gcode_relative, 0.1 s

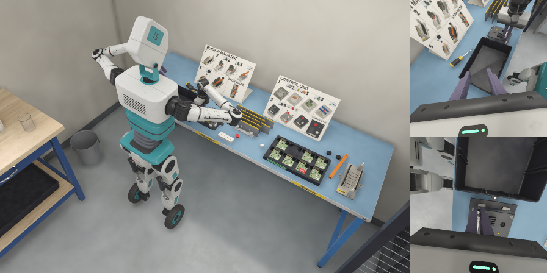R 360 -158 59, 0 0 -100, 100 3 0, 7. L 366 159 251, 33 -47 -82, -82 -57 0, 48. Base. Camera -896 -994 1505, 57 36 -74, 57 -82 4

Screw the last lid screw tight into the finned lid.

T1 G91 G1 X-0.1 Y0.0 Z0.0 A-0.1 B-0.4 C-1.1 S22.3
